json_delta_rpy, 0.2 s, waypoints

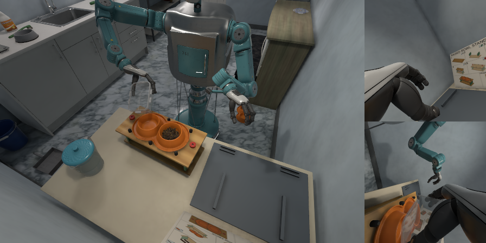R 529 -100 267, 50 35 -79, -31 93 21, 94, tips 14 -10 123, 20 102 125, 4 96 126. L 512 369 240, 53 36 -77, -37 -72 -59, 52, tips 15 -13 124, 21 -80 125, 4 -80 125. Base. Camera 1029 344 787, -59 -28 -76, -41 91 -3

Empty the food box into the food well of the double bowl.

{"right": {"position": {"x": 3.1, "y": -49.4, "z": -18.7}, "rotation": {"roll": -1.9, "pitch": -6.1, "yaw": -6.2}, "grip": 0.82, "thumb": {"thumb_x": -0.2, "thumb_y": 14.6, "thumb_z": 3.1}, "index": {"index_x": 0.0, "index_y": -9.0, "index_z": 2.0}, "middle": {"middle_x": 0.6, "middle_y": -12.1, "middle_z": -1.0}}, "left": {"position": {"x": -0.2, "y": 0.2, "z": 0.2}, "thumb": {"thumb_x": 0.1, "thumb_y": -0.4, "thumb_z": -0.1}, "index": {"index_x": 0.3, "index_y": 0.2, "index_z": -0.1}, "middle": {"middle_x": -0.1, "middle_y": 0.7, "middle_z": -0.1}}, "base": {"forward": 0.1, "left": 0.0, "turn_left": 0.0}}
